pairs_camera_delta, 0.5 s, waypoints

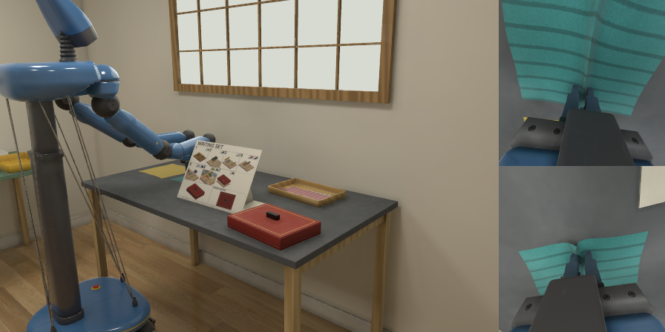R -215 76 2323, 2 97 24, -69 19 -70, 15. L -341 49 2440, 2 97 25, -69 19 -70, 15. Base. Camera 654, -2 -97 -25

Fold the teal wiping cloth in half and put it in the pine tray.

R: position x=+0 y=+3 z=+1 grip=-5 | L: position x=-1 y=+4 z=+2 grip=-6 | base forward=+0 left=+0 turn_left=+0.0
